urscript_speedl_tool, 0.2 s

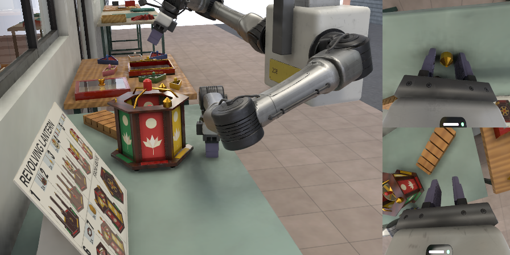R -145 227 1564, -52 85 3, 5 0 100, 27. L 49 533 1234, 0 100 0, -9 0 -100, 43. Base. Camera 548, -1 35 94, 100 3 0

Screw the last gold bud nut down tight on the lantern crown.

speedl(in_tool([0.000, 0.000, 0.000, 0.00, 0.00, 0.00]), a=5) # right
rq_move(182) # right
speedl(in_tool([0.000, -0.001, 0.002, 0.00, 0.00, 0.00]), a=5) # left
rq_move(198) # left
set_base([0.000, 0.000, 0.00])
